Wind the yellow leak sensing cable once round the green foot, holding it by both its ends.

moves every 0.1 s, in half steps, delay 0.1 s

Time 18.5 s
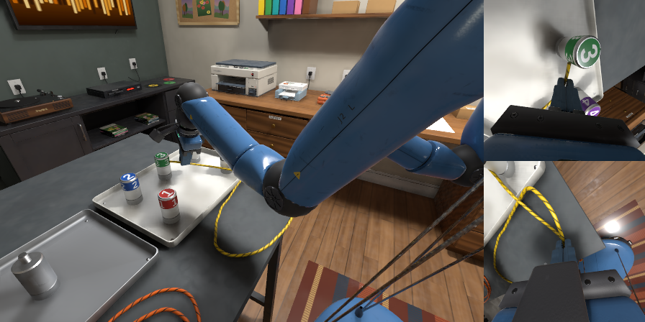C530 R533597386461592509578527557005e629571363 L456591405475592530458461582005e520561329

Re482540505 Le492534511
Re482536505 Le492530511
Re485530504 Le493524510
Re488522504 Le495518507
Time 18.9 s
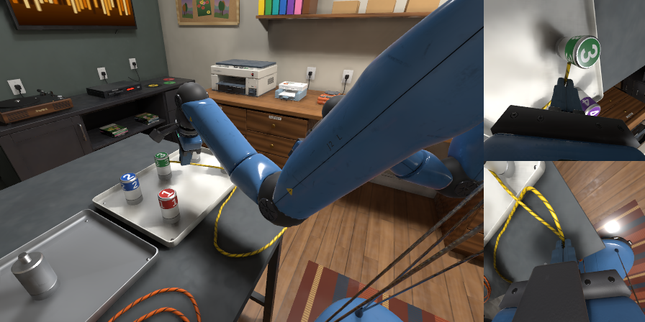C530 R533597386461592509578527557005e625579364 L456591405475592530458462582005e518568331

Re490518503 Le497514505
R502504501 L500504500
R503506500e494510501 Le498508503
Re494510501
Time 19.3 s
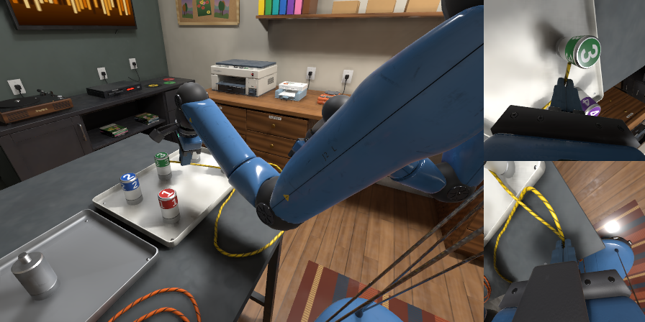C530 R533597386461592509578527557005e624582364 L456591405475592530458462582005e518570332

R500504500
hold
hold
hold
R500496500 L486504512502486497500
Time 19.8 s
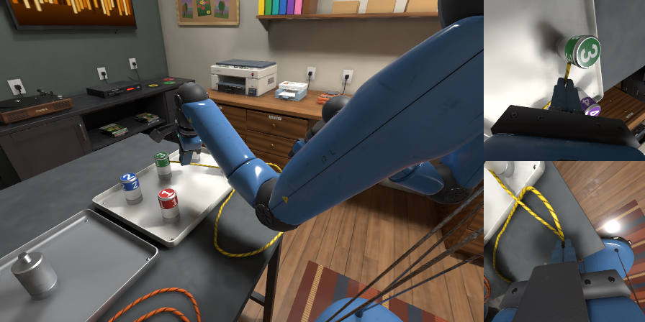C530 R533597386462592509578527557005e623583364 L456591405475592530458462582005e518571332

R500490500 L472506526505474493500
R500486500 L457504541510462490500
R500484500 L445504547512454486500
R500486500 L434502539512452486500
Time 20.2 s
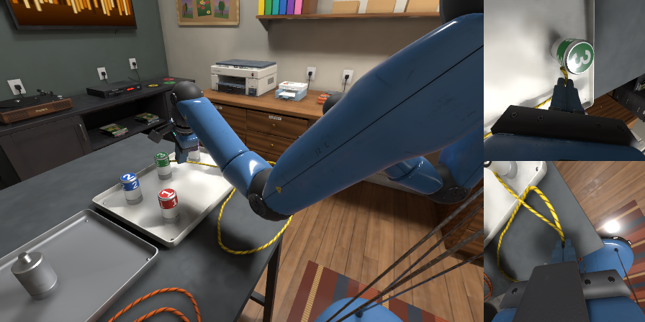C530 R533594386462592509578527557005e622583365 L449592412474592529438461568005e511564339

R500492500 L428502523512452489500
L426502501512452489500
L429502479511454491500
L439500457511452491500
